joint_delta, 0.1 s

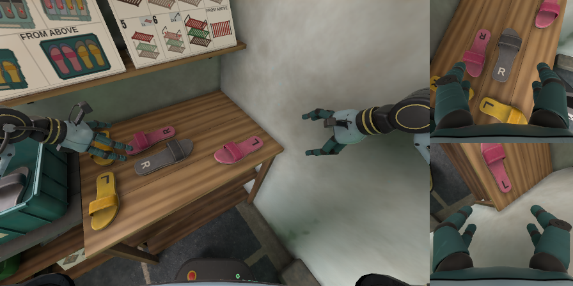R joints 6 64 10 126 78 -82 26, 465 -297 233, 49 31 -82, 86 1 52, 94, tips 18 -55 131, 19 56 131, -19 55 131, -19 -55 131. L joints -4 57 20 124 -100 83 -110, 457 311 214, 48 -39 -79, -68 -73 -4, 112, tips 19 66 131, 19 -66 131, -19 -66 131, -19 66 131. Torso joints 661. Base. Head 0 50. Camera 130 -1 597, 64 0 -77, 0 -100 0

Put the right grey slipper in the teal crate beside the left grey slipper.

R500500500500500500500501t500500500i500500500m500500500r500500500 L515503479492498494523500t500496500i500504500m500504500r500496500 B500500500 E500500
